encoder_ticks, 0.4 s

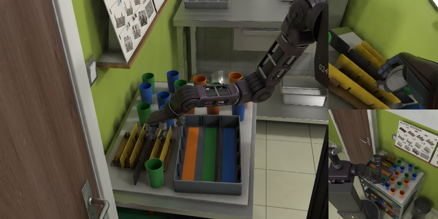R joints 9 20 4 94 -5 -67 36, 504 -353 90, 10 -7 -99, 80 -59 12, 16, tips 13 25 105, 20 53 105, 5 53 106, -8 34 55, -18 33 50. Torso joints 851. Base. Camera 853 617 934, -30 -76 -58, -91 42 -7
2148,2277,2093,3114,1989,1286,2457,16,13,25,105,20,53,105,5,53,106,-8,34,55,-18,33,50,851,0,0,2048

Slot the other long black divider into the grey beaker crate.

2224,2287,2087,2986,1997,1344,2445,16,13,25,105,20,53,105,6,54,105,-8,33,54,-18,33,50,851,0,0,2048
